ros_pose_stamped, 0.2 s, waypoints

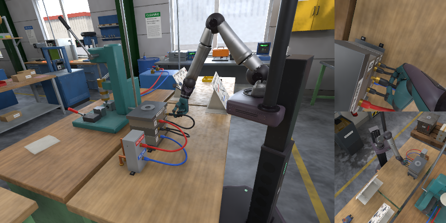R 437 267 166, -4 88 -48, 16 -47 -87, 1, tips 18 34 107, 19 54 108, 7 45 63, -10 42 56, -22 42 51. Base. Camera -277 968 664, 67 -61 -42, -69 -72 -6
pose: {position: {x: 0.4370, y: 0.2674, z: 0.1658}, orientation: {x: -0.856, y: -0.077, z: -0.023, w: 0.511}}
gripper: {position: 0.0006}
thumb: {thumb_x: 0.0181, thumb_y: 0.0342, thumb_z: 0.1070}
index: {index_x: 0.0188, index_y: 0.0544, index_z: 0.1082}
middle: {middle_x: 0.0068, middle_y: 0.0452, middle_z: 0.0630}
ring: {ring_x: -0.0101, ring_y: 0.0424, ring_z: 0.0561}
little: {little_x: -0.0219, little_y: 0.0418, little_z: 0.0512}
base: {forward: 0.0000, left: 0.0000, turn_left: 0.000}

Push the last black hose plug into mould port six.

pose: {position: {x: 0.4409, y: 0.2686, z: 0.1668}, orientation: {x: -0.855, y: -0.075, z: -0.032, w: 0.512}}
gripper: {position: 0.0003}
thumb: {thumb_x: 0.0191, thumb_y: 0.0462, thumb_z: 0.1000}
index: {index_x: 0.0209, index_y: 0.0434, index_z: 0.1013}
middle: {middle_x: 0.0068, middle_y: 0.0447, middle_z: 0.0632}
ring: {ring_x: -0.0102, ring_y: 0.0429, ring_z: 0.0557}
little: {little_x: -0.0213, little_y: 0.0414, little_z: 0.0512}
base: {forward: 0.0001, left: 0.0000, turn_left: 0.000}
